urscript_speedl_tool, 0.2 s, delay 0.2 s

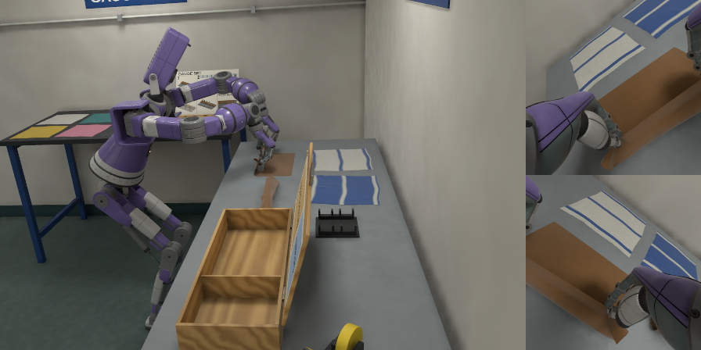R -49 705 1978, -32 95 3, 94 32 -10, 0, tips 17 48 121, 25 56 126, 4 49 123, -12 49 121. L -27 704 2180, -31 95 3, -94 -32 10, 0, tips 14 -40 125, 21 -49 125, 4 -47 126, -12 -47 122. Base. Camera 1628, -2 37 93, 100 6 0

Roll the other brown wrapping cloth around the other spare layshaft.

speedl(in_tool([-0.001, 0.045, 0.005, 0.29, 0.00, -0.01]), a=5) # right
rq_move(255) # right
set_thumb([0.000, 0.000, 0.000]) # right
set_index([0.000, 0.000, 0.000]) # right
set_middle([0.000, 0.000, 0.000]) # right
set_ring([0.000, 0.000, 0.000]) # right
speedl(in_tool([-0.003, -0.045, 0.006, -0.29, 0.02, 0.01]), a=5) # left
rq_move(255) # left
set_thumb([0.000, 0.000, 0.000]) # left
set_index([0.000, 0.000, 0.000]) # left
set_middle([0.000, 0.000, 0.000]) # left
set_ring([0.000, 0.000, 0.000]) # left
set_base([0.000, 0.000, 0.00])
